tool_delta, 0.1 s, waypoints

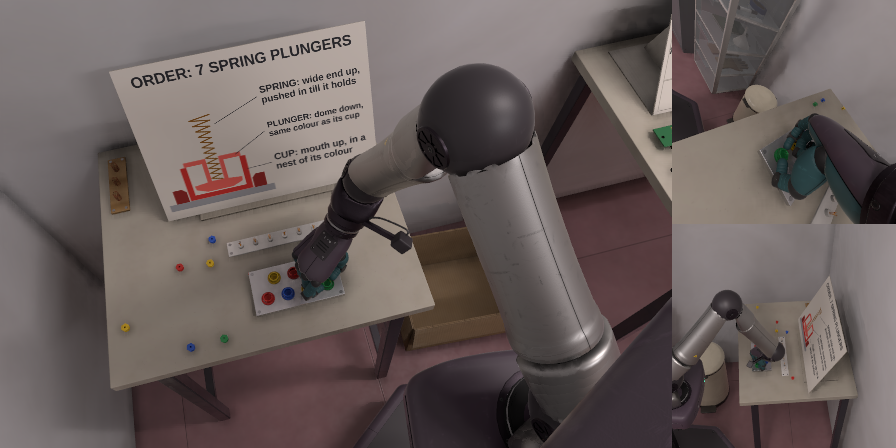R -36 889 348, 0 100 0, -71 0 -70, 6, tips 17 32 106, 18 63 108, 6 44 74, -9 41 66, -21 39 59. Base. Camera 898, -2 88 47, 100 2 0

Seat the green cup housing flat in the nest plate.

R500500499500500500499t500501500i500499500m500500500r500500499l500500500 B500500500
